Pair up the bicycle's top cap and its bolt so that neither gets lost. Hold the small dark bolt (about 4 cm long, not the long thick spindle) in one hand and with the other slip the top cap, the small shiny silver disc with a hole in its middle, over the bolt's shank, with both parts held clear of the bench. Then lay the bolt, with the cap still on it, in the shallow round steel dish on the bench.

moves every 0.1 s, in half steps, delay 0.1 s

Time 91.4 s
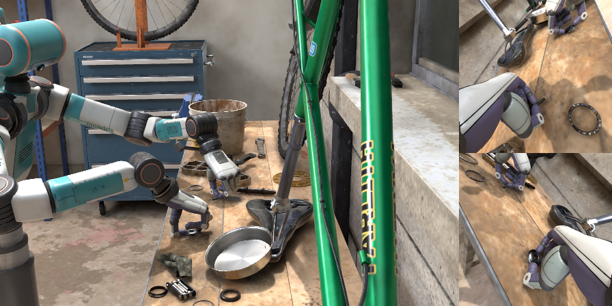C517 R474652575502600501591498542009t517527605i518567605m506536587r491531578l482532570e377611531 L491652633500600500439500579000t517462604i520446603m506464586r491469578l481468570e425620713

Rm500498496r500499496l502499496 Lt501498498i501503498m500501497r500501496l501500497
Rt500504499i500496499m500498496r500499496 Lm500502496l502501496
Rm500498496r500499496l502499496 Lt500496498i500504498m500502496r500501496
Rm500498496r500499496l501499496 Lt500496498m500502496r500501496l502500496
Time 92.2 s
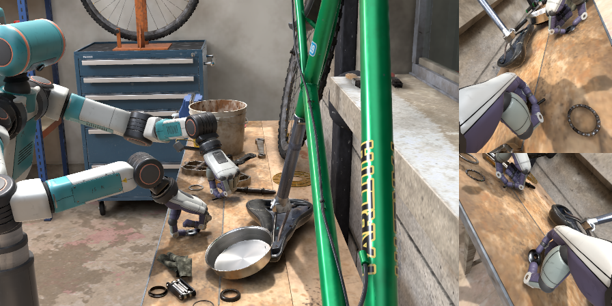C517 R474652575502600501591498542006t517528604i518566604m507533578r492529571l483530562e377611531 L490652633500600500439500579000t518461603i520447603m507467579r492471571l484469563e425620713

R502494502 L502492502
R500484500m500500497r500500497l500501499e500488498 L500484500m500500497r500500496l500500499
R498470500 L500472498
R496460497504500501500t501504498i501495498r500500497l500500499 L497458495500500498500
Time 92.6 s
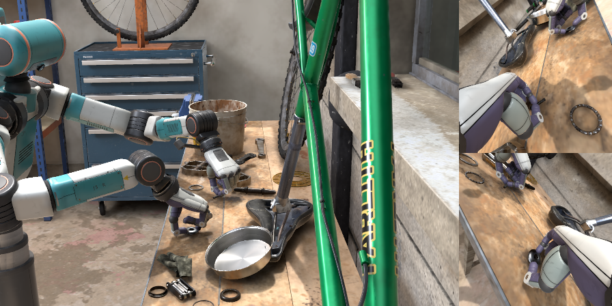C517 R474650575501600501591498542006t517528604i518566605m507532574r492528568l483531560e378610531 L491650633500600500439500579000t518461603i520448603m507468575r492471568l483469559e425619714

R499454496515500507500 L495436495504498491500m500500498r500500497
R501448494525498515500 L493412493508496479500e515456507
R503444496531498517500 L492400490511494474500
R504446499533498517500 L493400486513494476500
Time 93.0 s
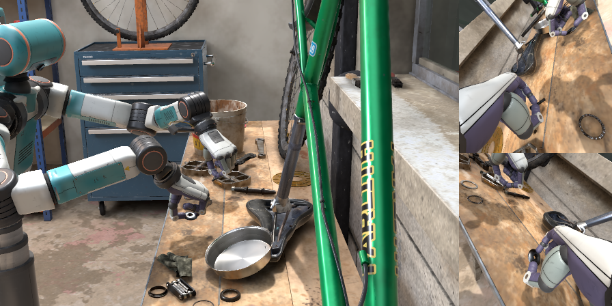C517 R474639575494599514591499542006t518529604i518566605m507532573r492528567l483531559e379608531 L490634632511599505437503578000t518461603i520448603m507467573r492471566l483469559e427613714

R505448497533498517500 L491400482511494476500
R504450499533498517500 L490402480511494474500
R505450503531498517500 L488404479511494474500
R507452507531498517500 L488402477511496476500
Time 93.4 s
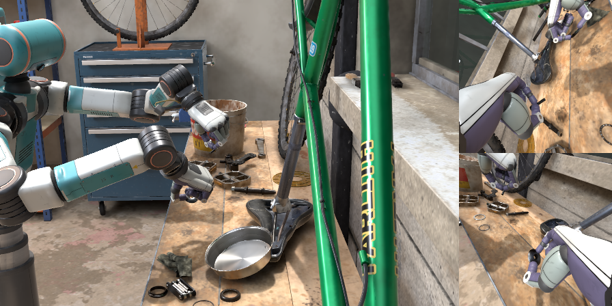C517 R475628576481590539590500544006t518529604i518566605m507532573r492528567l483531559e384608533 L489612628529595514435509575000t518461603i520448603m507467573r492471566l483469559e430601711

R508452510531498517500 L490402478513496476500e504432470
R508454512531498519500 L490404478513494474500e501430467
R508454512531496519500 L488404477511494474500e497434467
R509454514531496517500 L488404479511494476500e495434466
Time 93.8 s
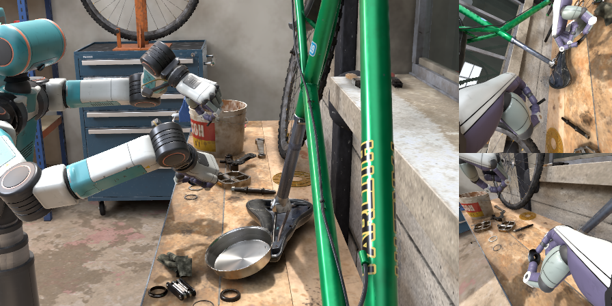C517 R476617579469575558589502546006t518529604i518566605m507532573r492528567l483531559e392607538 L488590624546586524434514574000t518461603i520448603m507467573r492471566l483469559e431587704

R509454514531498517500 L490412480511496478500
R510456512533500517500 L494424478508496479500
R508452512533500517500 L493438484508496483500
R507454514531498517500e524490521 L492456490507498487500e490462488
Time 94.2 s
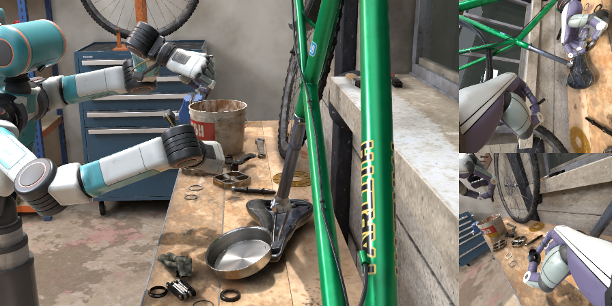C517 R478606582460554574588501547006t518529604i518566605m507532573r492528567l483531559e399607543 L486572620558575532434520573000t518461603i520448603m507467573r492471566l483469559e429574697

R509456514531498517500 L499478496e494476501
R509456516531498517500e522498521 Le498490502
R511460518533498517500
R508456522533498517500
